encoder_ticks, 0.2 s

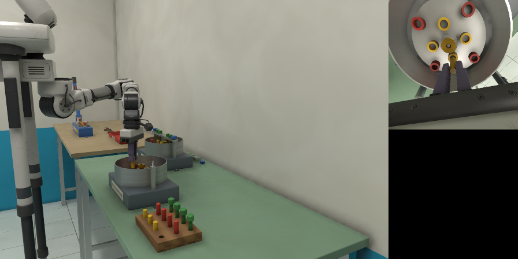R joints -38 99 90 138 84 83 117, 512 -170 963, 0 -1 -100, -61 -79 1, 13. Torso joints 688. Base. Camera 312 -1386 1290, 35 92 -17, 94 -35 1
1619,3174,3071,3623,3002,2992,3382,13,688,0,0,2048

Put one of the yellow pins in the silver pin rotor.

1620,3171,3079,3621,3010,2989,3382,0,688,0,0,2048
